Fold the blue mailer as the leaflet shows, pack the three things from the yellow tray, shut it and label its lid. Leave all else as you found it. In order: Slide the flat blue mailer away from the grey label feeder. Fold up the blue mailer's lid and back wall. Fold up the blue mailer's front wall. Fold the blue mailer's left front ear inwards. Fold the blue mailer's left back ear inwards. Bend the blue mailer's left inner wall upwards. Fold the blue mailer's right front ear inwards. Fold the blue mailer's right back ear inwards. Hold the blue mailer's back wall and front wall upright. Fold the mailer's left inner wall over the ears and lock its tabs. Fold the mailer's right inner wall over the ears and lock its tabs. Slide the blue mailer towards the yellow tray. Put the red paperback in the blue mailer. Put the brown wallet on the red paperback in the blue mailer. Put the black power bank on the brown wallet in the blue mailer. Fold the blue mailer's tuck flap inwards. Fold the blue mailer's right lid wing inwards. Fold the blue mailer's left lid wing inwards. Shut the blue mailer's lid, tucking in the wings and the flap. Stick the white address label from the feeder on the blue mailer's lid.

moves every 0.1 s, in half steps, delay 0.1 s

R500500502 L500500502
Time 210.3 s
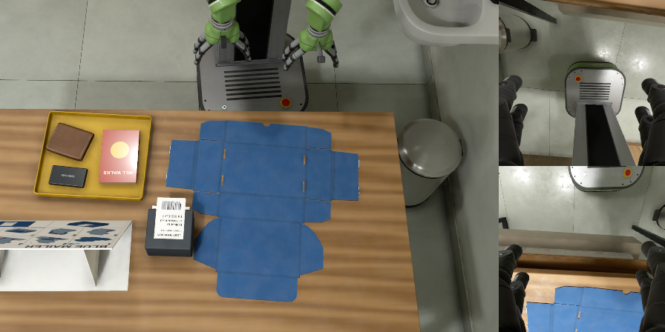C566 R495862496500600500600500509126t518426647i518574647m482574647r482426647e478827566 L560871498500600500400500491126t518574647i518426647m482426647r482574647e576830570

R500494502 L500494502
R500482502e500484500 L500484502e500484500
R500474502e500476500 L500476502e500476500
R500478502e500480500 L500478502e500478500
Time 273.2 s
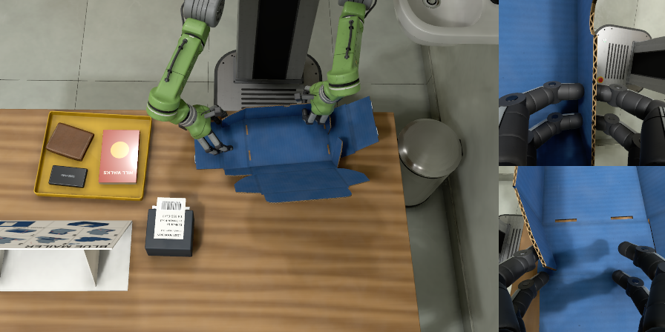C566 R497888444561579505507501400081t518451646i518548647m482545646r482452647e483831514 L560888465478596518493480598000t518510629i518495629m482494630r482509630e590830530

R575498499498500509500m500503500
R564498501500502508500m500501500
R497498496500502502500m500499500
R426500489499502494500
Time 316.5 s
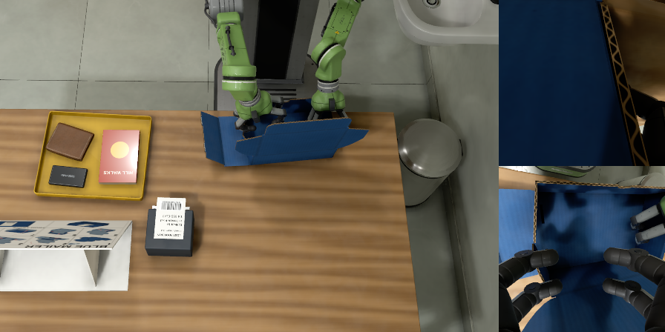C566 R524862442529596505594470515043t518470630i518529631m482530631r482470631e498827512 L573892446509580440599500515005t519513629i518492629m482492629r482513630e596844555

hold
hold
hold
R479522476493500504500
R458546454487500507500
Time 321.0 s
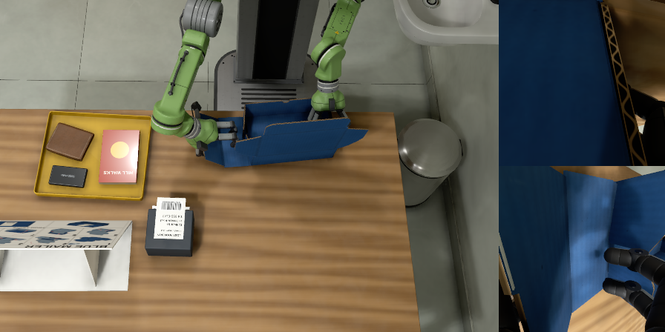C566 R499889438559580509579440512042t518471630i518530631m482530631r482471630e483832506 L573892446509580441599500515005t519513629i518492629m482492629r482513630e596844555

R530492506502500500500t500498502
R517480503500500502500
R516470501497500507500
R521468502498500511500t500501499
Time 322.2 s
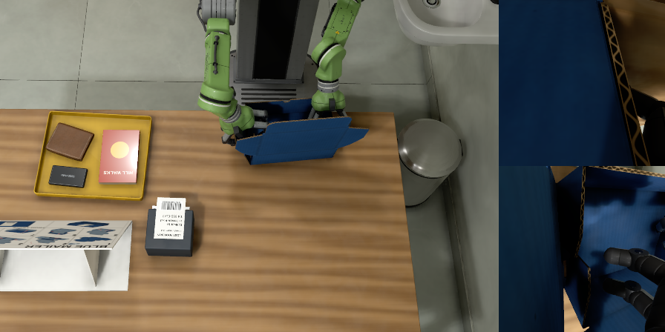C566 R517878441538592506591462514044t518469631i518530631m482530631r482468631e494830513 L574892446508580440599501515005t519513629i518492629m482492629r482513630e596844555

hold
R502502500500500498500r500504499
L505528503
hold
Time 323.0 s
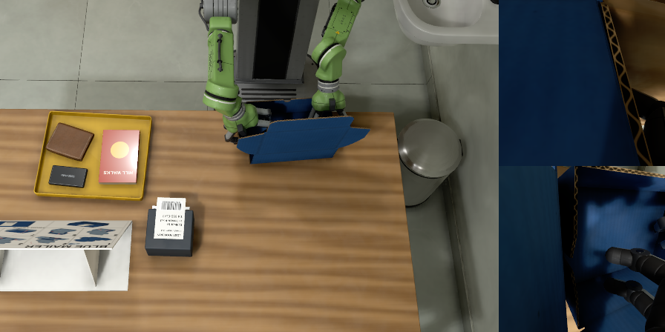C566 R518877441537593505592463514045t519470631i518531632m482531632r482469631e494829514 L574892446508580440599501515005t519513629i518492629m482492629r482513630e597844555

R418430488496500499500t499495503r500496504
R405458483495498497500t499499500
R394486481497498495500t499499500r500500499
R390502480497500495500t500501499r500501498
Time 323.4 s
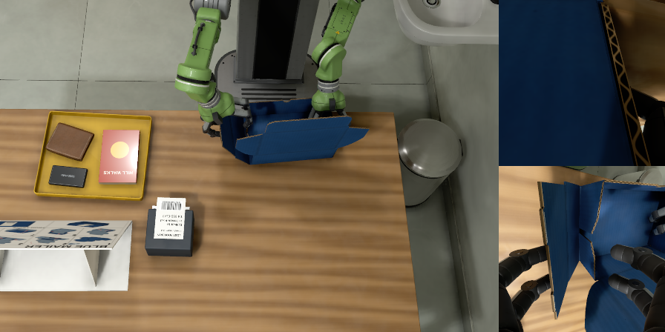C566 R500861439539592500591462517060t519461639i518538639m482538639r482461641e488822512 L574892446508580440599501515005t519513629i518492629m482492629r482513630e596844555

R390508480497500495500r500501498
R390510482497500495500
R398510482497500495500r500500499
R436506489
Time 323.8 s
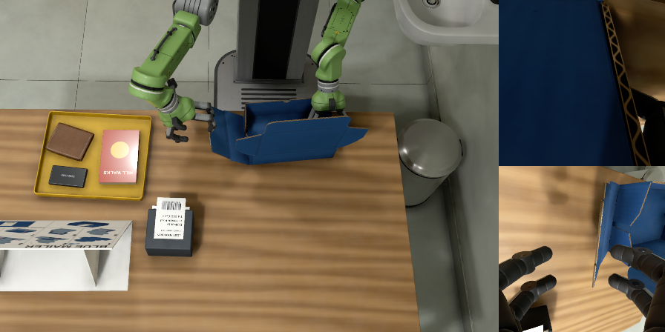C566 R479861435543590499589458518059t518462638i518538639m482538639r482462639e478819506 L574892446509580440599500515005t519513629i518492629m482492629r482513630e597844555

R478502494
hold
hold
hold
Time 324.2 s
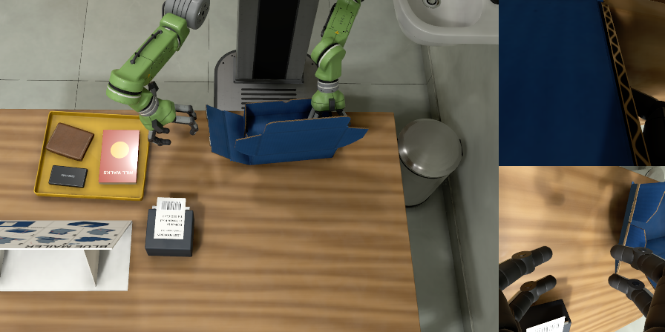C566 R467862434545589498588456518059t518462638i518538639m482538639r482462638e473818503 L574892446509580440599500515005t519513629i518492629m482492629r482513630e597844555

hold
R504538499497500507500
R506572499494502511500
R508580500492502512500
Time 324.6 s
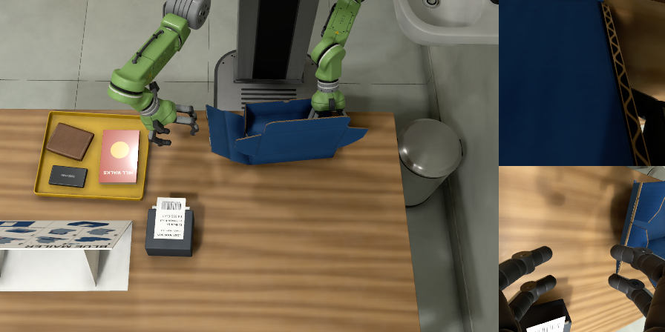C566 R468863433544590497588457518059t518462638i518538639m482538639r482462638e474820504 L574892446509580440599500515005t519513629i518492629m482492629r482513630e596844555

R513570501494502511500
R523562503496502509500
R533554503495500505500
R546544505494500501500
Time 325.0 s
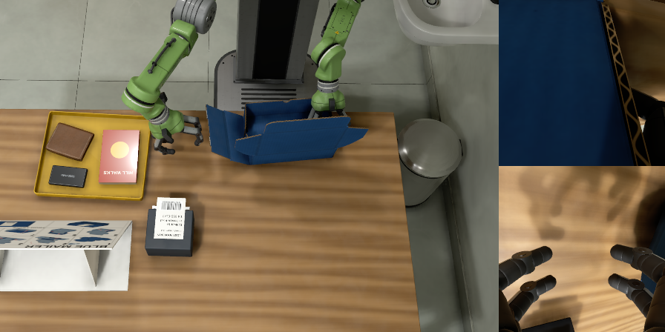C566 R470881434537593493592465519059t518462638i518538639m482538639r482462638e478830508 L574892446509580440599500515005t519513629i518492629m482492629r482513630e596844555

R553532507494500499500
R561518510494500499500
R565502509494500499500
R561484508492500500500
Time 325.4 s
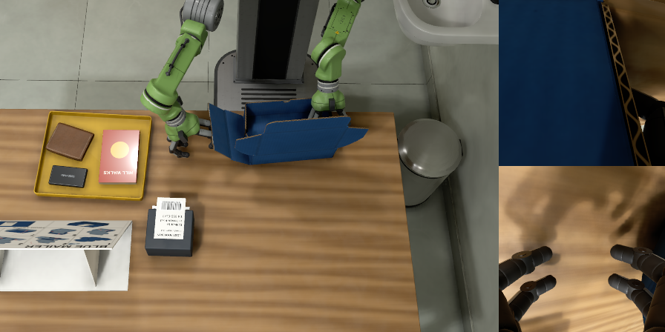C566 R479888435536593490592466521059t518462638i518538639m482538639r482462638e483836515 L574892446509580440599500515005t519513629i518492629m482492629r482513630e596844555

R557468507489500498500
R555460507488502502500
R550456506489502506500
R546452507488504513500
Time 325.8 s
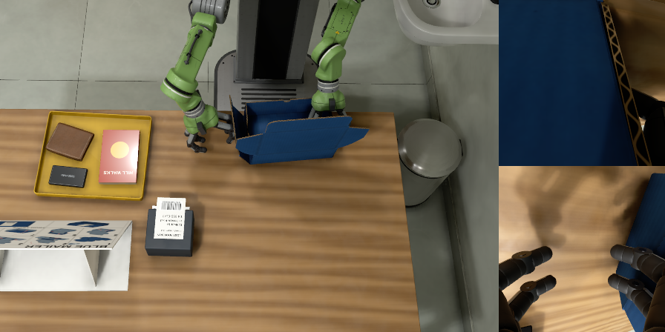C566 R491883437536592483592468522059t518462638i518538639m482538639r482462638e488837522 L574892446509580440599500515005t519513629i518492629m482492629r482513630e596844555

R544452507487506517500
R547454509486508521500
R553458507484508522500
R559474510484508522500i500502500e518512535
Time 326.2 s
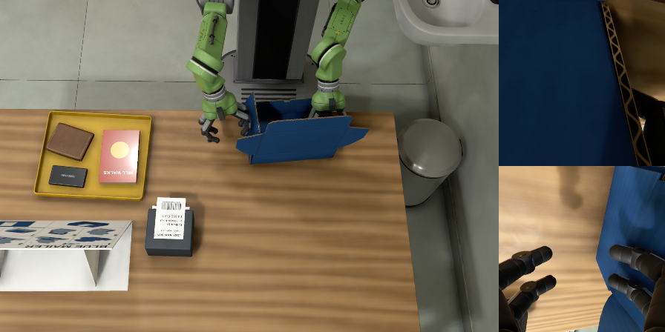C566 R502871439523593471596483521058t518462638i518536639m482537639r482462638e493838529 L574892446508580440599501515005t519513629i518492629m482492629r482513630e596844555

R562492512482508520500e512520536 Le507502515
R555518511480506512500i500503500
R544542507480504504500i500505500
R526562505479502498500i500506501
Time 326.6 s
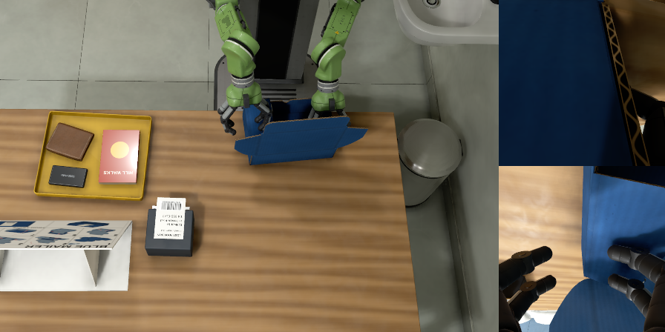C566 R514869441508590457599499516056t518462638i518534638m482538639r482462638e495841537 L574892446509580440599500515005t519513629i518492629m482492629r482513630e596844555

R510566500477500497500i500506501
R500546500484500499500
hold
hold
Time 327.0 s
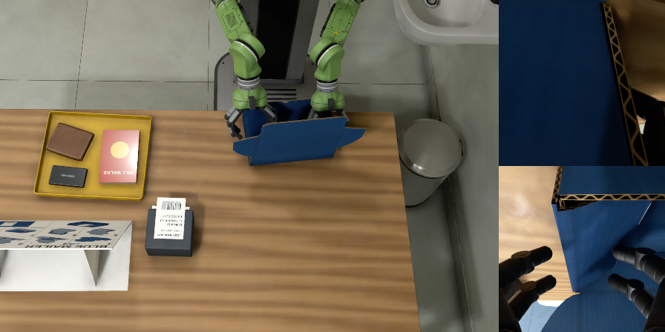C566 R517879441508583445599500515062t518462638i518541638m482538639r482462638e493845548 L573892446510580441599499515005t519513629i518493629m482492629r482513630e596844554

Ri500499501
R499508496t500502497i500498500m500498496r500503496
R501516494500500500500t500505493i500497500m500495493r500505493
R500524490498500498500m500495493r500505493
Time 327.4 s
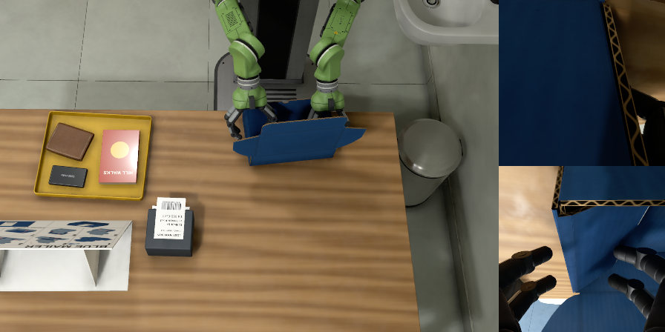C566 R517879441508583444599500515062t518463638i518541638m482537638r482463637e493845548 L573892446510580441599499515005t519513629i518493629m482492629r482513630e596844554

R500530488496500501500m500495496r500505496
R500528488496500501500t500501499m500496498r500505498
R498520490t500501499m500496499
R497514495t500502499m500495500r500505500
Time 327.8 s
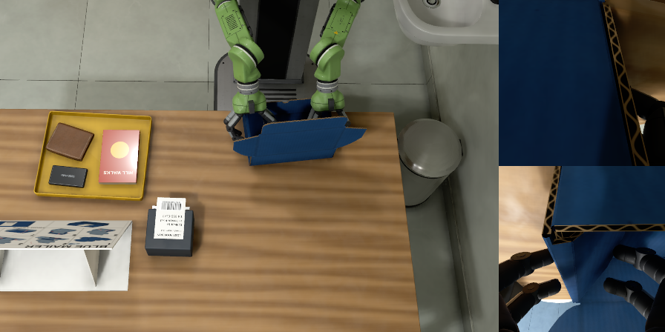C566 R517884440509581442599500515057t518467631i518540638m482530631r482470631e493846549 L573892446510580441599499515005t519513629i518492629m482492629r482513630e596844554

R497510495t500503499m500495500r500505500
R497510495t500503500m500495500r500505500
R497510495m500495500r500505500
R497510495t500502500m500495500r500505500
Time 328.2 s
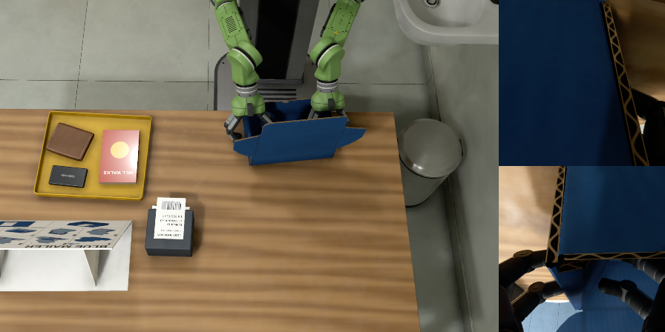C566 R516886439509581442599500515054t519470630i518540638m482525631r482475630e493846549 L574892446510580441599499515005t519513629i518492629m482492629r482513630e596844554

R497510495t500507500m500500501r500505500
R497510495t500506500m500501500r500505500
R497510495i500499500r500505500
R497508495r500505500
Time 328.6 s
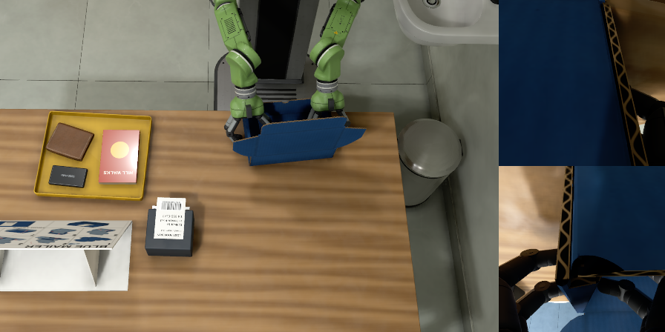C566 R515887438509581442599500515046t519476631i518539638m482525631r482481630e493846549 L573892446510580441599499515005t519513629i518493629m482492629r482513630e596844554

R497508495t500501500r500505500
R497508495t500502500m500499500r500505500
R497508496t500502500m500499500r500505500
R499506496498500500500t500502500m500499500r500505500
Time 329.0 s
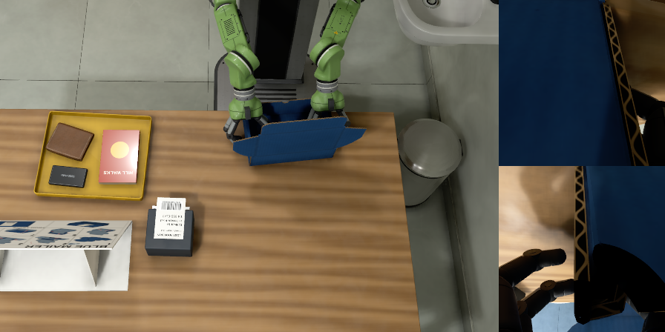C566 R514889438509581442599500515044t519478631i518538638m482526631r482487630e493847548 L573892446510580441599499515005t519513629i518493629m482492629r482513630e596844554

Rt500502500m500499500r500505500
Rm500499500r500501500
Rt500502500m500499500r500499500
hold
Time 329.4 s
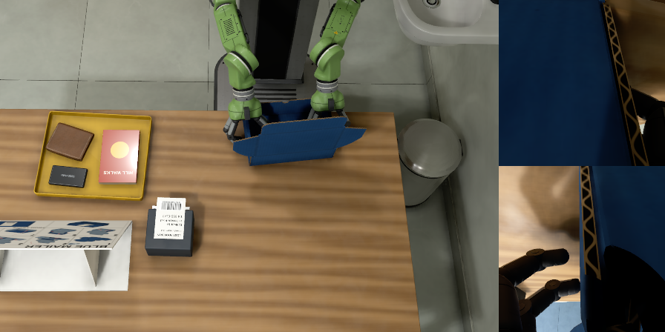C566 R514889438509580441599500515041t519481631i518538638m482527631r482490631e493847549 L573892446510580441599499515005t519513629i518492629m482492629r482513630e596844554

Rt500502500
R502504498498500500500
Rt500502500
R501504496
hold
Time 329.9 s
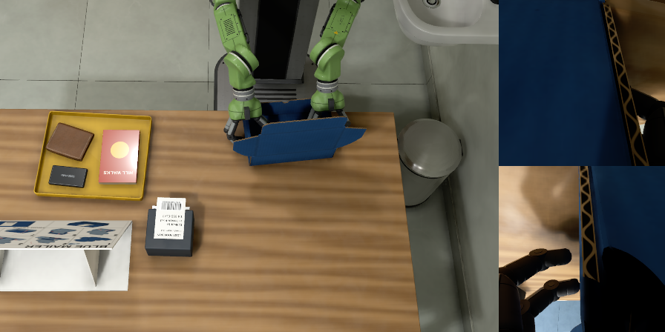C566 R514889437509580440599500516038t519483631i518538638m482527631r482490631e493847549 L573892446510580441599499515005t519513629i518492629m482492629r482513630e596844554

hold
Rt500501500
Rt500497500i500496500m500497499r500503499
Rt500502497i500486497m500489496r500510495
Rt500508494i500476493m500481491r500516489
Rt500512493i500471489m500477488r500520485
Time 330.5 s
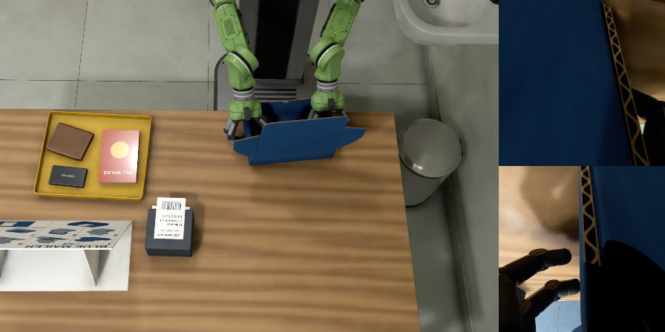C566 R514889437509580440599500515036t519483630i518535638m482526630r482491630e493847549 L574892446510580441599499515005t519513629i518492629m482492629r482513630e596844554

Rt500508495i500474490
Rt500503499i500479492m500481490
Ri500491497m500487494r500519488
Rt500506500i500491489m500483493r500523487
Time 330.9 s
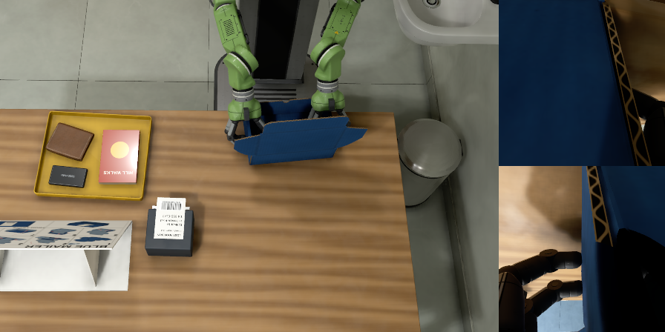C566 R514889437509580440599500515006t519493624i518515632m482515626r482494628e493847549 L574892446509580440599499515005t519513629i518492629m482492629r482513630e596844555

Ri500491488m500483492
Rt500505499i500492490m500484492r500522487
Rt500503499i500495495m500485493r500520488
Rt500501499i500497497m500487493r500518489
Ri500498497r500517489
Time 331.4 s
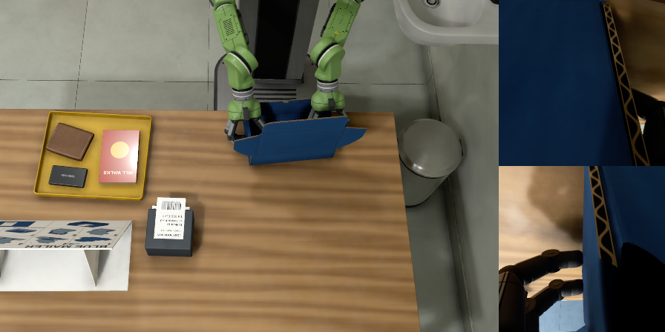C566 R513889437509580440599500515006t519495626i518517628m482516629r482495630e493847549 L574892446510580441599499515005t519513629i518492629m482492629r482513630e596844555

Ri500499499m500488494r500516490
Rt500500499i500500499
Ri500500501m500489494
Rt500499501i500501501m500490495r500515491
Ri500502502m500491495r500514492
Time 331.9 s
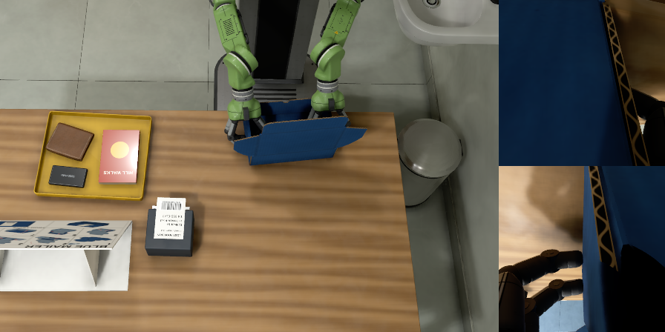C566 R513889437509580440599500515007t519494625i518518628m482516629r482495630e493847549 L574892446510580441599499515005t519513629i518492629m482492629r482513630e596844555

Rt500499501i500503501m500492495r500513492
R506510499t500498501i500501498m500494497r500511494
R506516499i500501498
R506522499500498500500m500494498r500511495
R506524499t500499501i500501500r500510495
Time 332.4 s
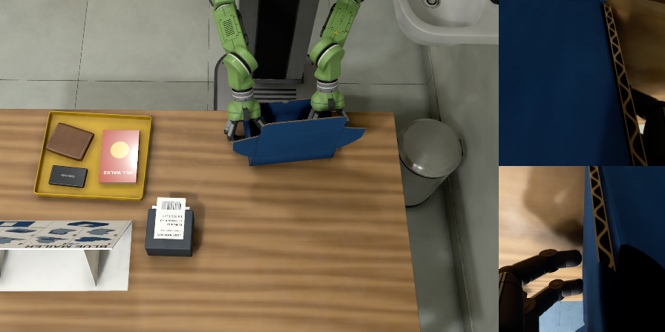C566 R513890437509580440599500515011t519493627i518520628m482516629r482495630e493847549 L574892446510580441599499515005t519513629i518493629m482492629r482513630e596844554

R506524499500498500500i500501500m500495498
R506522501
R504502497 L503502495500500500500
R502502498500500502500m500495499
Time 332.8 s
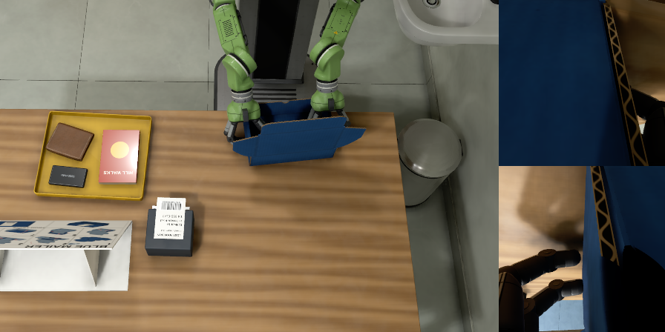C566 R513891437510579439599499515013t519492628i518521628m482516628r482495630e493847550 L574892446510580441599499515005t519513629i518493629m482492629r482513630e596844554

R503502495 L501504496
hold
R502502502500500500500
hold
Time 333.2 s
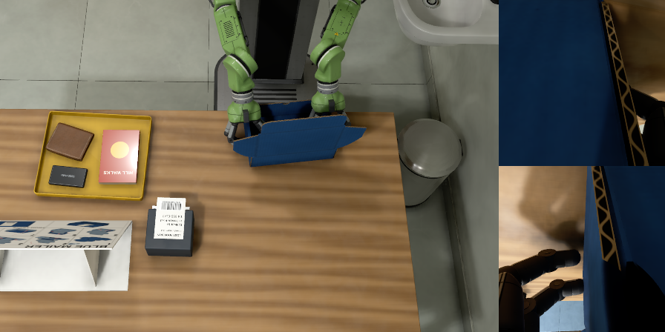C566 R514891436509579439599500515013t519492628i518521628m482517629r482496630e493847550 L574892446510581442599498515005t519513629i518492629m482492629r482513630e596844554

Rr500509495
Ri500501500
R502506502 L500506502t499488493i500516489m500516489r500482489
R505520505 L501516506493500504500t499490494i500513491m500513491r500485491
R508534509500498500500 L502526508491498504500t499492496i500511493m500511493r500487493
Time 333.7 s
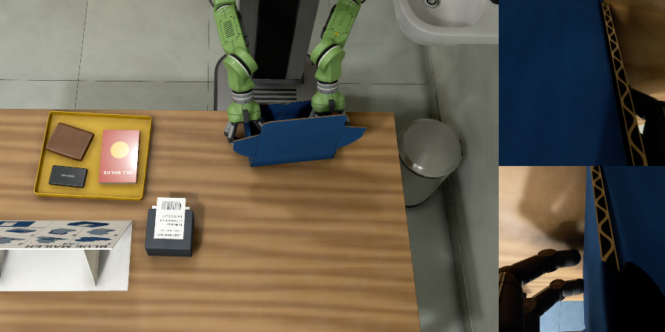C566 R514891436509579440599500515014t519492628i518522628m482517629r482496630e493847549 L574892446510581442599498515005t519513629i518492629m482492629r482513630e596844554

R508542509 L502530508493498504500t500493496i500509494m500509494r500489494
R506548507500498502500 Lt500493497i500507495m500508495r500490495
R506546507498500502500 Lt500494497i500506496m500507495
Lm500507496r500491495
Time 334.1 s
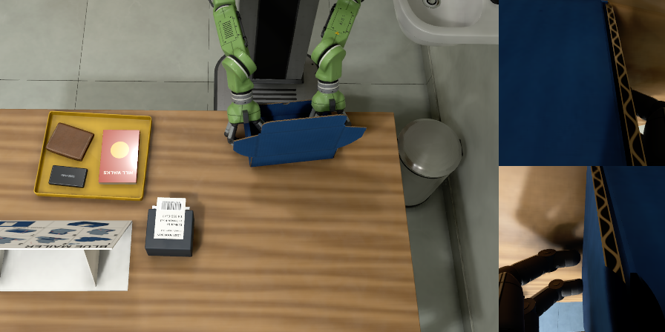C566 R514892436511579440599498516014t519492628i518522628m482516628r482495630e493847548 L574892446509580441599501516005t518514630i518493629m482492629r482513630e596844554

Li500505497r500492496
Lt500494498m500506497
hold
Lt500495498
R505542505
Li500504497m500505497
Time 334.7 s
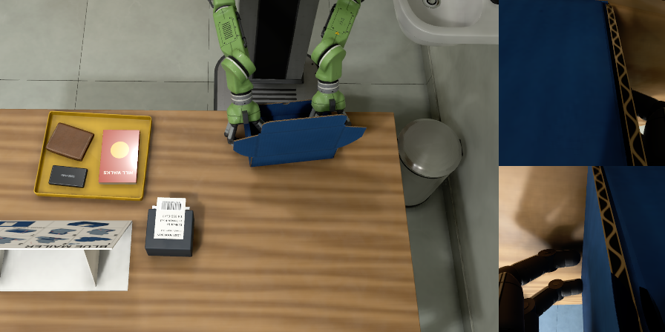C566 R514893437512580442599498517014t519492628i518522627m482516628r482495630e493847548 L574892446509580441599501516005t518514630i518493629m482492629r482513630e596844554

Lr500493496
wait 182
R503522504496502503500 L501514504494500501500
R502504502498500500500 L500502500496500501500
R501498494496504501500 L499500484494504501500
